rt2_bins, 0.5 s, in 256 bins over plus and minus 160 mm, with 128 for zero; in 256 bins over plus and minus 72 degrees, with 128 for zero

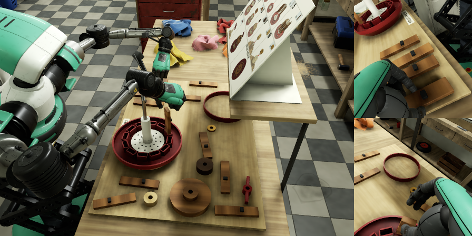R 537 37 192, -17 33 -93, 90 43 -2, 34, tips 15 21 124, 24 70 126, 6 70 125, -10 41 61, -22 40 55. L 421 415 27, -23 0 -97, -1 100 0, 17, tips 15 -21 125, 16 -62 125, 6 -44 74, -10 -40 66, -22 -39 59. Base. Camera 652 -749 826, -8 75 -66, 99 10 -1

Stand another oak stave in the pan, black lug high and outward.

0 97 183 152 127 94 133 164 128 128 128 128 128 128 128 129 128 128 127 132 128 128 130 129 125 147 127 129 129 255 129 123 126 129 133 125 128 128 125 128 128 126 128 128 126 128 128 128
